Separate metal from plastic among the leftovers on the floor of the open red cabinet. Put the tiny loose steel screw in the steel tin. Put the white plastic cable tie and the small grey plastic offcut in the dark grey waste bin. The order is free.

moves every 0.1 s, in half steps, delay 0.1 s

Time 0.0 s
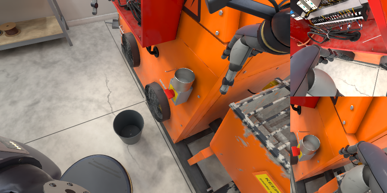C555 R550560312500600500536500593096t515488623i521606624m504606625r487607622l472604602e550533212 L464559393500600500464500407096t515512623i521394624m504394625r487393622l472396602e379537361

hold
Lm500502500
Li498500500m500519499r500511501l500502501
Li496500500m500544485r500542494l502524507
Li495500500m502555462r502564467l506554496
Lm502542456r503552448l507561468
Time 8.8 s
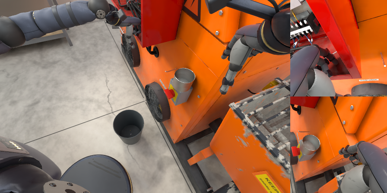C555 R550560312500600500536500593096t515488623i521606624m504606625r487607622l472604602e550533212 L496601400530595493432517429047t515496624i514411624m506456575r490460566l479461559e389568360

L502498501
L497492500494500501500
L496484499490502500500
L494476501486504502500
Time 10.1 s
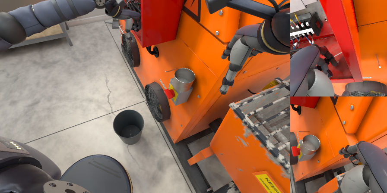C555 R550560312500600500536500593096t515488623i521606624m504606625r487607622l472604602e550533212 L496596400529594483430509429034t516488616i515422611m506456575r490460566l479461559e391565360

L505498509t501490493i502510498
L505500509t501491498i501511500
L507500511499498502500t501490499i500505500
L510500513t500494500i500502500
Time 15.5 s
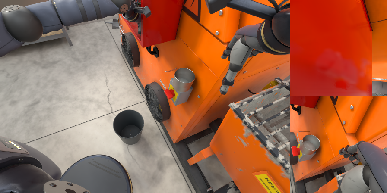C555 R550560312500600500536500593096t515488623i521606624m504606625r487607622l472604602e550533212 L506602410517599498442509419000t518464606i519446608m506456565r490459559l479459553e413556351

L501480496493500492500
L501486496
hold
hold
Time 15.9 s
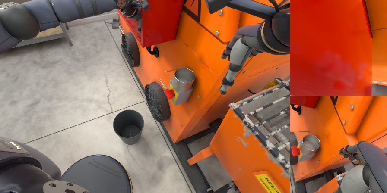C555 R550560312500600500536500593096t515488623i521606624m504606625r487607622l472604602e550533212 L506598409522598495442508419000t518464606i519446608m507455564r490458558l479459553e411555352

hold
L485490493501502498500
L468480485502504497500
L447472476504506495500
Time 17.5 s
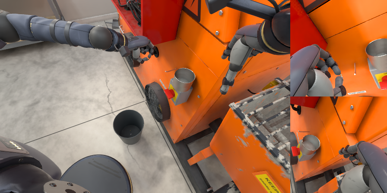C555 R550560312500600500536500593096t515488623i521606624m504606625r487607622l472604602e550533212 L509604370540591507429536440000t518464606i519446608m507455564r490458558l479459553e389564361

L602528481502506494500
L602528484502508494500
L599528485501508496500
L588524486499506494500
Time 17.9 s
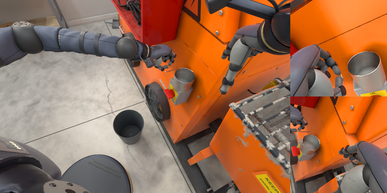C555 R550560312500600500536500593096t515488623i521606624m504606625r487607622l472604602e550533212 L532610366544590505427539444000t518464606i519446608m507455564r490458558l479459553e409568352

L576520489499504494500
L556516494501502496500
L537510496
L518504499501502498500
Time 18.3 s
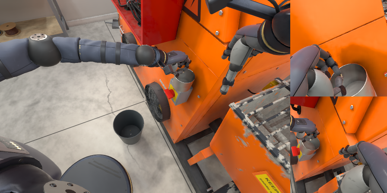C555 R550560312500600500536500593096t515488623i521606624m504606625r487607622l472604602e550533212 L547614363546589503426541446000t518464606i519446608m507455564r490458558l479459553e426570340

hold
hold
hold
hold
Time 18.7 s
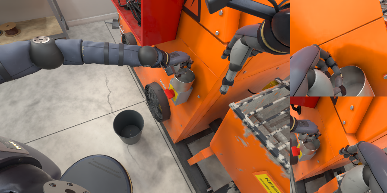C555 R550560312500600500536500593096t515488623i521606624m504606625r487607622l472604602e550533212 L548614363547588503426541447000t518464606i519446608m507455564r490458558l479459553e429570337

hold
Lt500498499i500502499
Lt500499500i500501500
Lt500501500i500499500
Lt500503501i500497500
Lt500505501i499495500
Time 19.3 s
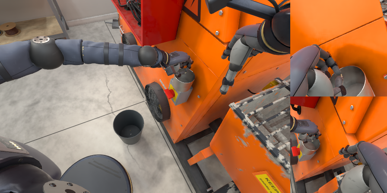C555 R550560312500600500536500593096t515488623i521606624m504606625r487607622l472604602e550533212 L548614363547588503426541447000t517464606i519446608m507455564r490458558l479459553e429570337

Lt500506501i499491500m500501503r500500502l500501502
Lt500504500m500500506r500500504l500501504
Lm500500506r500501503l500501503
Lt500500499m500500506
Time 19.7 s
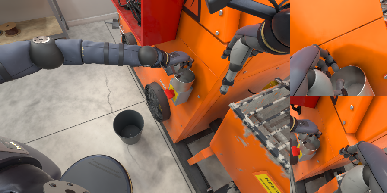C555 R550560312500600500536500593096t515488623i521606624m504606625r487607622l472604602e550533212 L548614363547588503426541447008t517470607i518437608m507456567r490459560l478460554e429570337

Lr500500502l500500502
Lm500501503r499500503
hold
Lr500500502l500500502
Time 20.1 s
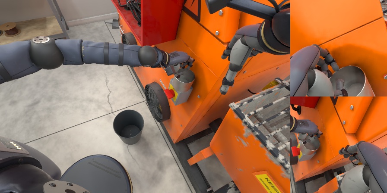C555 R550560312500600500536500593096t515488623i521606624m504606625r487607622l472604602e550533212 L548614363547588503426541447009t517470606i518436608m507456573r490459563l478460557e429570337

Lr500500502
Ll501500501
L493498499t499507501i499493500r500501501
L479492501497498500500t499514503i498485502l501501501
L463486504t497517510i497478514
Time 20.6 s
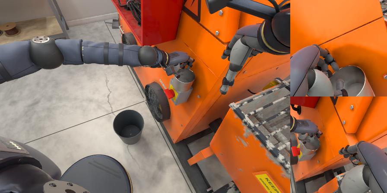C555 R550560312500600500536500593096t515488623i521606624m504606625r487607622l472604602e550533212 L548614363547588503426541447010t517471606i518434608m507457574r490459566l479460559e428570338

L456484503496500502500t498518515i498484515
L451482504494498501500t499514513
L438478504493498502500t500508507i500497503
L423474507492498504500
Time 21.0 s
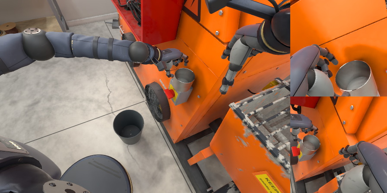C555 R550560312500600500536500593096t515488623i521606624m504606625r487607622l472604602e550533212 L539611364546589501426539445043t515493621i515413623m507457574r490460566l479461560e418569346

L410470510490496503500
L402468514488496503500
L399468517488496503500
L401468521488498503500
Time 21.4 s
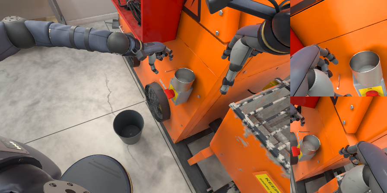C555 R550560312500600500536500593096t515488623i521606624m504606625r487607622l472604602e550533212 L520605366545589497427534440046t515495624i515411624m507457574r490460566l479461560e400565357

L405470526488498503500e407482523
L407470533488498503500e408482516
L408472542487498500500e410478510
L415470552486498499500
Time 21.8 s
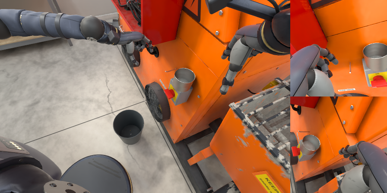C555 R550560312500600500536500593096t515488623i521606624m504606625r487607622l472604602e550533212 L499598371544589490429528436046t515496623i515411624m507457574r490460566l479461560e379561362

L425470565484498500500
L452476579483500502500
L493484589480504502500
L528492584480506502500
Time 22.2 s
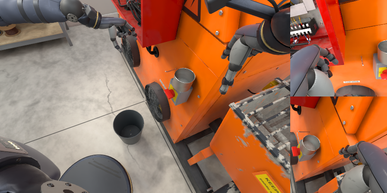C555 R550559312500600500536500593096t515488623i521606624m504606625r487607622l472604602e550533212 L483592385544588481430520432046t515496623i515411624m507457574r490460566l479461560e366556363

L547506566483508502500
L551512546489508501500
L539514528492506501500
L523510516494502501500
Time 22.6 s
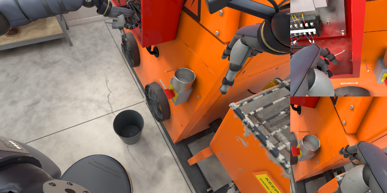C555 R550560312500600500536500593096t515488623i521606624m504606625r487607622l472604602e550533212 L492592399541585467426511434046t515496623i515411624m507457574r490460566l479461560e382560362

L509506507
hold
hold
hold
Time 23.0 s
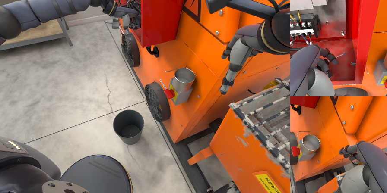C555 R550560312500600500536500593096t515488623i521606624m504606625r487607622l472604602e550533212 L495593401541584464425509435046t515496623i515411624m507457574r490460566l479461560e389561361

L507502491502502501500
L518504481503504502500
L524506476505506504500
L526508474505506504500
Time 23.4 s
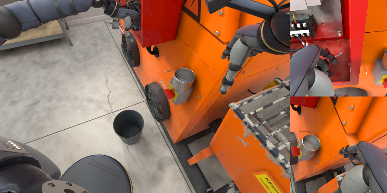C555 R550560312500600500536500593096t515488623i521606624m504606625r487607622l472604602e550533212 L497594399539585465423509436046t515496623i515411624m507457574r490460566l479461560e390561361

L523510475505504504500
L519512477505504504500
L512514484
L507516491503502500500
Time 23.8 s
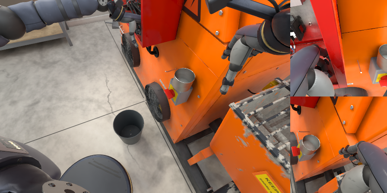C555 R550560312500600500536500593096t515488623i521606624m504606625r487607622l472604602e550533212 L502596394535587467421509439046t515496623i515411624m507457574r490460566l479461560e393560360

L504514495
L501510498
L500506500
hold
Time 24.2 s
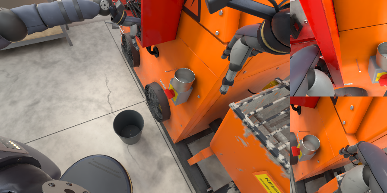C555 R550560312500600500536500593096t515488623i521606624m504606625r487607622l472604602e550533212 L502599393535588467421510440046t515496623i515411624m507457574r490460566l479461560e394562359

hold
hold
L499502502
L498502503502498501500
L496502505500496503500i500500501
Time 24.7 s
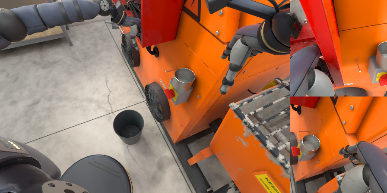C555 R550560312500600500536500593096t515488623i521606624m504606625r487607622l472604602e550533212 L502600393536588468421510440046t515496623i515411624m507457574r490460566l479461560e394562359

L495500509500492503500
L494500511502486501500
L494502513502480501500
L494502513503478502500
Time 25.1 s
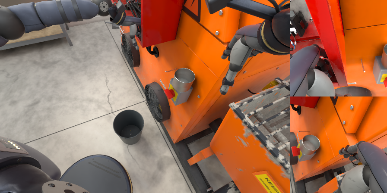C555 R550560312500600500536500593096t515488623i521606624m504606625r487607622l472604602e550533212 L501600395537588472426510434047t515496623i515410625m507457574r490460566l479461560e393560360

L496500512503476502500
L497500510500476503500
L498500512500478503500i500501499
L498502509502480501500
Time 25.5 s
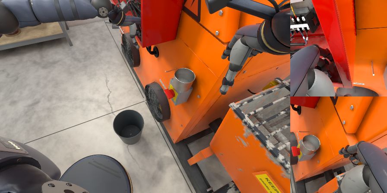C555 R550560312500600500536500593096t515488623i521606624m504606625r487607622l472604602e550533212 L501599398540590480438509422046t515496623i515411625m507457574r490460566l479461560e391556361

L498502506502486501500i500500499
L499500504500492503500
L502496501
L500490500
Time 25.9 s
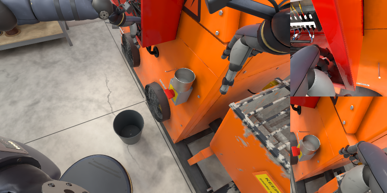C555 R550560312500600500536500593096t515488623i521606624m504606625r487607622l472604602e550533212 L501600400540590484446509417046t515496623i515411624m507457574r490460566l479461560e391553360

L493484505498508496500
L484480513495518493500
L479480519495522493500
L482480519497522495500
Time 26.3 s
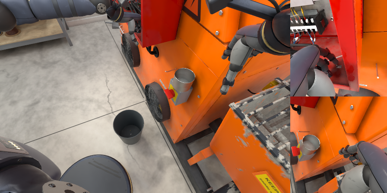C555 R550560312500600500536500593096t515488623i521606624m504606625r487607622l472604602e550533212 L499596401541589479439509421046t515496623i515411624m507457574r490460566l479461560e390554361

L490488513498514499500
hold
hold
hold
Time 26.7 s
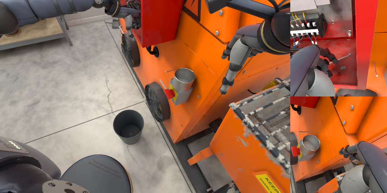C555 R550560312500600500536500593096t515488623i521606624m504606625r487607622l472604602e550533212 L497594403540588474433509426046t515496623i515411624m507457574r490460566l479461560e390556361

L499500502t500499498i500503496
Lt501493492i501512484
L500500503500500503500t501489484
L503500502t501490485i501509489
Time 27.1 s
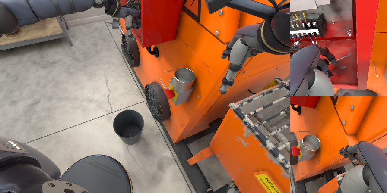C555 R550560312500600500536500593096t515488623i521606624m504606625r487607622l472604602e550533212 L497594404540588474433509426037t516491619i516421614m507457574r490460566l479461560e390556361

L506500505500498503500t500490490i501509497
L508502506502498504500t500491497i501512500
L508502506t501488499i501510500
L508502506502498504500t501491500i500505500
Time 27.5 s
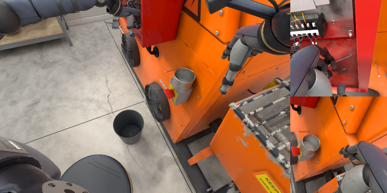C555 R550560312500600500536500593096t515488623i521606624m504606625r487607622l472604602e550533212 L498594405538589476433508426018t516478606i517433608m507457574r490460566l479461560e393556360

L508502509501498506500t501494500i500503500
L510502510503498505500t500499500
L513504510503498505500t500505499i501504499m500500499r500500499l500500499
L513506510502498507500t500502500i500501500m500499500r500499500
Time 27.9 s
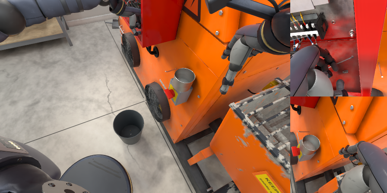C555 R550560312500600500536500593096t515488623i521606624m504606625r487607622l472604602e550533212 L500595407535591477434507425009t517471606i518437608m507457574r490460566l479461560e397555359

L511506509501498506500t500500499i500501500
L511506509502498504500t500495499i500502499m500500498r500500498l500499498
L511506509502498504500t500499500i500499500m500500501r500501500l500500501
L508506509502498504500t500498500i500501499m499500500r500500499l501500500
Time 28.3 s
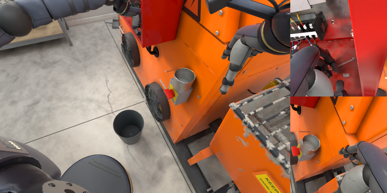C555 R550560312500600500536500593096t515488623i521606624m504606625r487607622l472604602e550533212 L503597409531593479435505424008t517471605i518439607m507456573r490460565l479461558e404555356

Lt500499501i499498501m500500502r500500501l500500501
L502500501502500501500
Li500498501
hold
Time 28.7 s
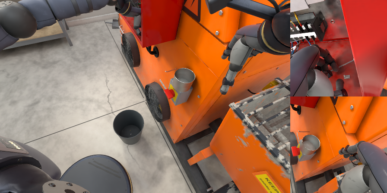C555 R550560312500600500536500593096t515488623i521606624m504606625r487607622l472604602e550533212 L503597410530593480435504424007t517469606i518437608m507457574r490460566l478461559e408555354

hold
L501500498503500502500
L504502498505498507500
L505502497507498508500
L505502497508500509500
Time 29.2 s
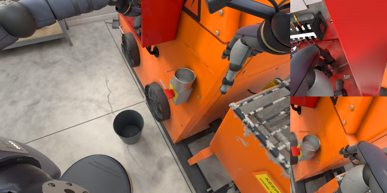C555 R550560312500600500536500593096t515488623i521606624m504606625r487607622l472604602e550533212 L504598410528594482435504424008t517469606i518436608m507457575r490460566l478461559e409554354

L507504495510500510500
L505506497510498510500
L508508496508498512500
L508510496508500512500
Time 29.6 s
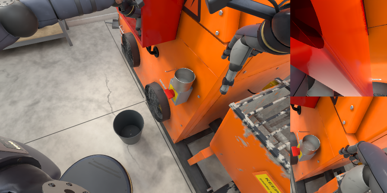C555 R550560312500600500536500593096t515488623i521606624m504606625r487607622l472604602e550533212 L505599409521597488436505424008t517469606i518436608m507457575r490460566l478461559e412553352

L505512497508500509500
L504514498507500508500
L503514500505498507500
L501514498
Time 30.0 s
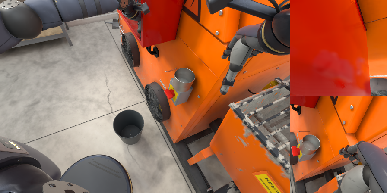C555 R550560312500600500536500593096t515488623i521606624m504606625r487607622l472604602e550533212 L506601409514599494435504424008t517469606i518436608m507457575r490460566l478461559e416553349

L500510500502500501500
hold
hold
hold
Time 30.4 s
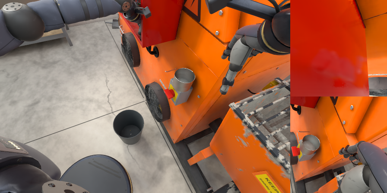C555 R550560312500600500536500593096t515488623i521606624m504606625r487607622l472604602e550533212 L506603409512599495436504423007t517469606i518436608m507457575r490460566l478461559e417554349

hold
Lt500495500i500506499
L500500500
hold
Li501505500
hold
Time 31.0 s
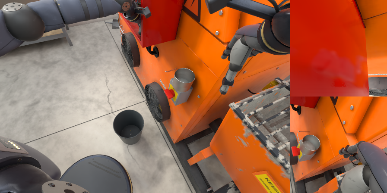C555 R550560312500600500536500593096t515488623i521606624m504606625r487607622l472604602e550533212 L506603409512599495436504423000t518465606i518442607m507457575r490460566l478461559e417554349

Lt500499500i500504500
Lt500502500i500500499
Lt500499498i500502498m500500498r500500498l501500499
Lm500500497r500500497l501500497
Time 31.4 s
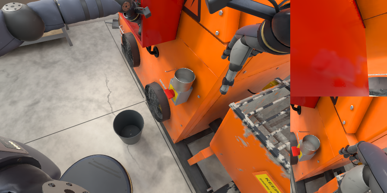C555 R550560312500600500536500593096t515488623i521606624m504606625r487607622l472604602e550533212 L506603409512599495436504423000t517465606i519444607m507457575r490460566l478461559e417554349

Lt501497499i501504499m500500497
L498500499m500500497r500500497l501500497
Lt500497502i500502502m499500502r500500503l500500503
hold
